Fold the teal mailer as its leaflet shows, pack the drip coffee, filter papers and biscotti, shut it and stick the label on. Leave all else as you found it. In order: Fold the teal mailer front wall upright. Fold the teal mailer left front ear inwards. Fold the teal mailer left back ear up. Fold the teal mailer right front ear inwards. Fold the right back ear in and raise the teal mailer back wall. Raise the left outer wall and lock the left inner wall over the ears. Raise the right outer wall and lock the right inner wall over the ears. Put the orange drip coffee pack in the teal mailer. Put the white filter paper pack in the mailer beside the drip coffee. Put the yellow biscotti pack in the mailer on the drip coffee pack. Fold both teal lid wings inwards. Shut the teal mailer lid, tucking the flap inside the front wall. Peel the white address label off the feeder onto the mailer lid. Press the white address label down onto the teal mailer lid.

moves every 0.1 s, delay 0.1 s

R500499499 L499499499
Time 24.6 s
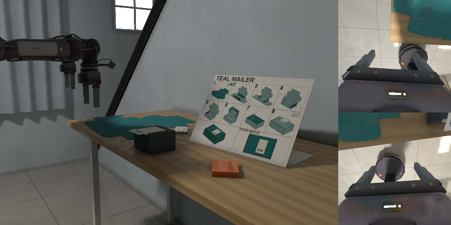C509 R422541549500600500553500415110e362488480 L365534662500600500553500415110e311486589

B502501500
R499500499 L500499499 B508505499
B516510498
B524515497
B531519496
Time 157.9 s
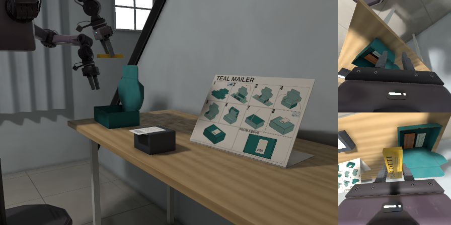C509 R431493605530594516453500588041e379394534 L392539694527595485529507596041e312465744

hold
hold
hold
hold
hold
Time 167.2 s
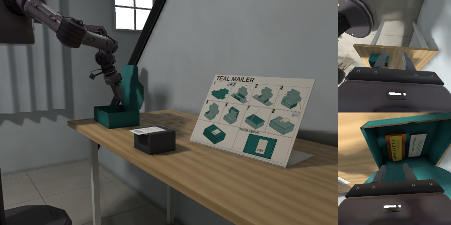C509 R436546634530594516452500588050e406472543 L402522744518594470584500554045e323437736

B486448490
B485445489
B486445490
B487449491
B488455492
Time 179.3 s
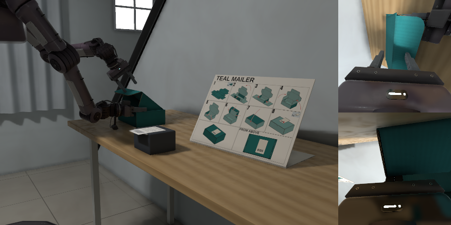C509 R469558627588506548452498588002e398496548 L449536643550582528429557459049e343487665

R499500497 L511519506
R499494497499501501538 L514517508500500500487
R498493497 L514514508
R497494497 L511511507501500500500
R494494497 L504510504
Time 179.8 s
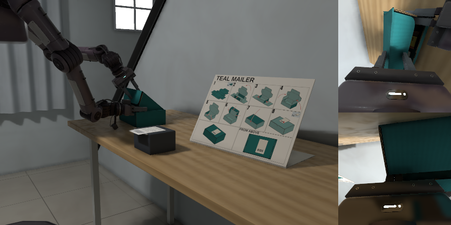C509 R469557626588508547453499588002e401495545 L456542647550582528429558459037e347484664

R490494496 L499508502
R479497490 L497507500
R466496485 L495512497
R458494482 L494517496499500500490
R458492477 L494521499499499500497
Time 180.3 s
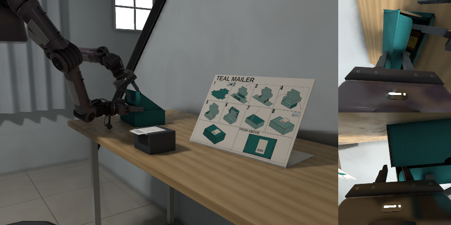C509 R459555621588508546454499589040e402495537 L455546646550582529429557460037e346485664

R477494461e501501466 L493516497500499500503
R494492446503500501500e500498447 L491513496499499502533
R502490438513500508497e496493433 L487510492494499509500
R503489437523499514500e490487429 L484507490490500516540
R503489439527499516500e488482434 L483510490492500513500
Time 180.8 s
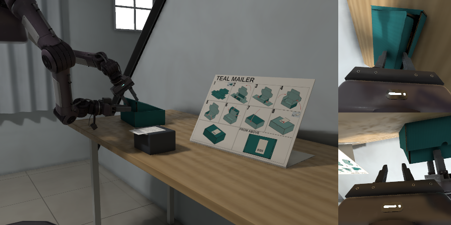C509 R451551595587509548454483587040e400492507 L450553644542587524424549456058e346488660

R503490440527499517500e493475445 L485516491496500506515
R502490441527500518497 L488519494498500503500
R502489441527501519496 L491519497
R502490441526501519500 L493517498499500501500
R502490440526501519500 L496513499
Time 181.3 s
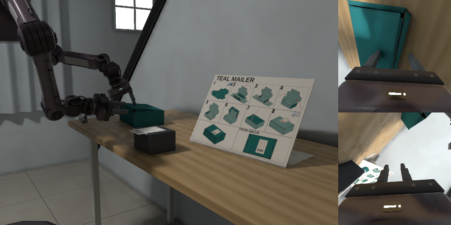C509 R453545561584513553470429564033e397475481 L444562640533592519420538454081e345490657

R502490440526501519500 L497509500
R502490440526501520497 L498505500
R503490440525502521500
R503490440524502520500
R503490441517502514500
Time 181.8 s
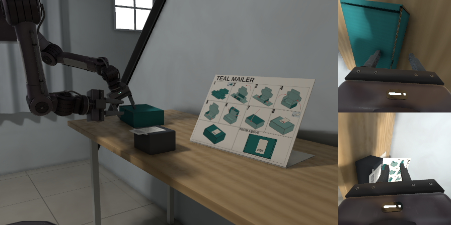C509 R454540528579517559504403522030e395456469 L444564640534592519421539453081e345490657

R502491445509501507500
R501494466
R500498490
hold
hold
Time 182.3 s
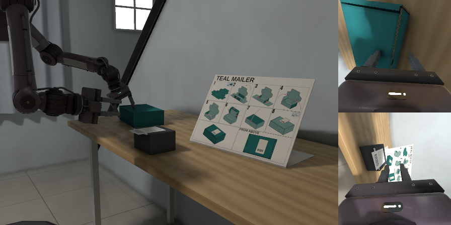C509 R455537509578517560514401510030e394453467 L444564640534592520421539453081e345490657

R499499501
hold
R500499501
R500500502
hold
hold
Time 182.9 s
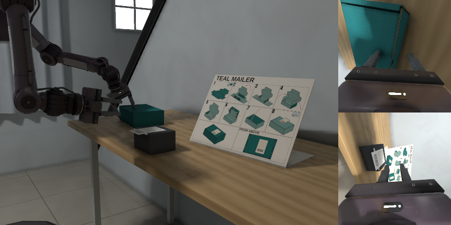C509 R456537509578517560514401510030e394453467 L444564640534592520421539453081e345490657

hold
R502519502 L498489500
R506540504500500501497 L499474501500502502488
R508545505e487548515 L504461507502512500500
R510539506500501500500e486544517 L507459513504523497470
